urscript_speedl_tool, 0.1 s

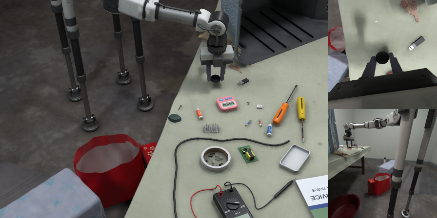R 150 1013 1273, 0 100 1, 100 0 5, 37. Camera 1736, -2 67 74, 100 4 0

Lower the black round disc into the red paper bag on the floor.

speedl(in_tool([0.040, -0.181, -0.008, -0.03, -0.01, -0.44]), a=5)
rq_move(179)
